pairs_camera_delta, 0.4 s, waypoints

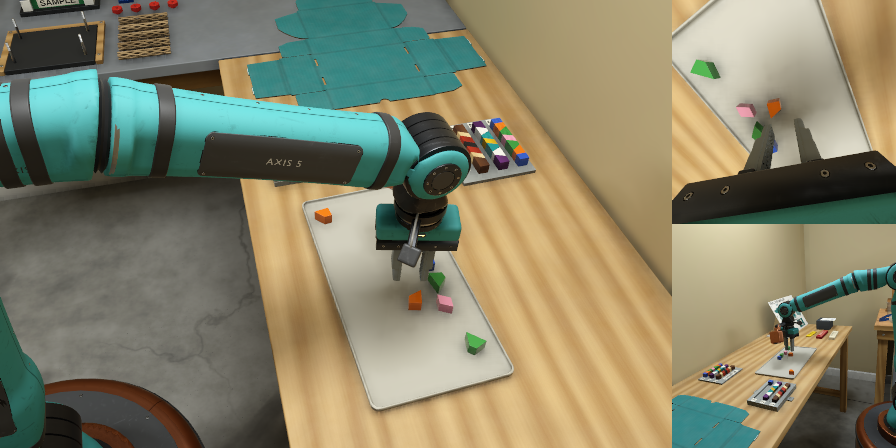R 110 70 894, 0 68 73, -100 -1 1, 29. Camera 758, 0 -69 -73

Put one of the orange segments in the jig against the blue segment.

position x=+8 y=+24 z=-6 rotation rx=-0.5 ry=+0.5 rz=+0.3
